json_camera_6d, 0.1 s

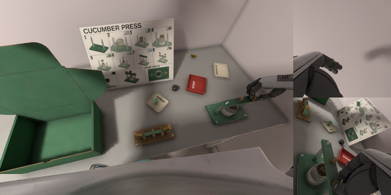R 443 -2 512, 0 53 85, -85 -45 28, 0, tips 19 39 123, 21 52 124, 3 57 125. L -124 -399 198, 5 10 99, -11 99 -10, 96, tips 15 12 123, 21 -106 124, 4 -106 125. Base. Camera 562, 0 -52 -85
{"right": {"position": [0.443, -0.002, 0.512], "rotation": [-0.529, 0.722, -0.446, -0.849, -0.448, 0.280], "gripper": 0.000, "thumb": [0.019, 0.039, 0.123], "index": [0.021, 0.052, 0.124], "middle": [0.003, 0.057, 0.125]}, "left": {"position": [-0.124, -0.399, 0.198], "rotation": [0.992, 0.108, -0.065, -0.114, 0.989, -0.096], "gripper": 0.096, "thumb": [0.015, 0.012, 0.123], "index": [0.021, -0.106, 0.124], "middle": [0.004, -0.106, 0.125]}, "base": [0.000, 0.000, 0.000]}

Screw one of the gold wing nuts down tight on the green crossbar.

{"right": {"position": [0.442, -0.004, 0.512], "rotation": [-0.718, 0.592, -0.366, -0.696, -0.610, 0.379], "gripper": 0.000, "thumb": [0.019, 0.077, 0.100], "index": [0.019, 0.029, 0.111], "middle": [0.005, 0.041, 0.116]}, "left": {"position": [-0.124, -0.399, 0.198], "rotation": [0.992, 0.108, -0.065, -0.114, 0.989, -0.096], "gripper": 0.096, "thumb": [0.015, 0.012, 0.123], "index": [0.021, -0.106, 0.124], "middle": [0.004, -0.106, 0.125]}, "base": [0.000, 0.000, 0.000]}
